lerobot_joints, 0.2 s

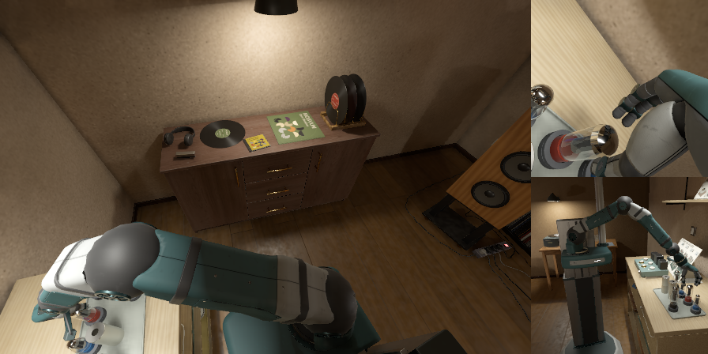R joints -64 55 82 4 -19, 359 616 958, 20 -4 -98, 19 98 0, 52, tips 15 14 124, 21 80 125, 4 80 125. Torso joints 755. Base. Camera 12 143 1704, 61 -26 -75, -39 -92 0
{"j1.pos": -63.8, "j2.pos": 55.4, "j3.pos": 81.9, "j4.pos": 4.3, "j5.pos": -19.3, "grip.pos": 54, "thumb_x.pos": 14.6, "thumb_y.pos": 13.6, "thumb_z.pos": 124.4, "index_x.pos": 21.1, "index_y.pos": 80.3, "index_z.pos": 125.2, "middle_x.pos": 4.1, "middle_y.pos": 80.2, "middle_z.pos": 124.8, "t1.pos": 755.0, "forward.pos": 0.0, "left.pos": 0.0, "turn_left.pos": 0.0}

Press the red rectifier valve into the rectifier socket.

{"j1.pos": -63.8, "j2.pos": 57.4, "j3.pos": 81.4, "j4.pos": 2.7, "j5.pos": -19.3, "grip.pos": 51, "thumb_x.pos": 15.2, "thumb_y.pos": 17.1, "thumb_z.pos": 124.4, "index_x.pos": 21.1, "index_y.pos": 77.9, "index_z.pos": 125.2, "middle_x.pos": 4.1, "middle_y.pos": 78.3, "middle_z.pos": 124.8, "t1.pos": 755.0, "forward.pos": 0.1, "left.pos": 0.0, "turn_left.pos": 0.0}
